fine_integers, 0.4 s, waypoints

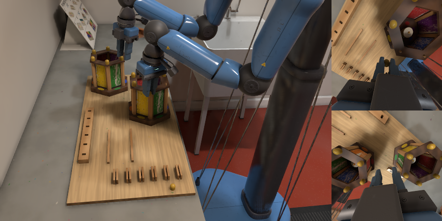R 526 -215 221, 10 0 -99, 70 -71 7, 30. L 442 8 186, 7 -11 -99, -86 -51 -1, 16. Base. Camera 521 883 726, -13 -81 -58, -99 13 4
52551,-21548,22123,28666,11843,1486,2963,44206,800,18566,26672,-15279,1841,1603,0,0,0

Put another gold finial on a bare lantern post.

52561,-21536,22120,28669,11846,1492,2963,43093,-3724,19852,26612,-15257,1847,0,-12,-3,2
